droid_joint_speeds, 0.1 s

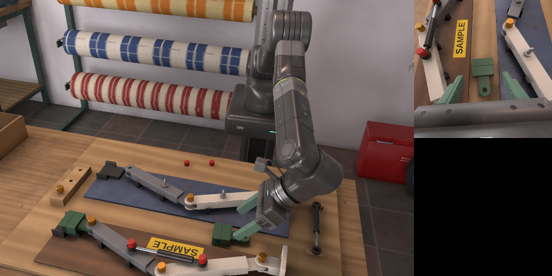R joints -7 65 40 140 -82 104, 746 -6 78, 1 -64 -77, -100 -2 0, 72. Torso joints 505. Base. Camera 1377 16 717, -82 -14 -55, -19 98 3

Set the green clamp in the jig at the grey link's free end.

[0.11, 0.09, 0.08, -0.04, 0.20, 0.03, 0.35, 0.000, 0.000, 0.000, 0.00]
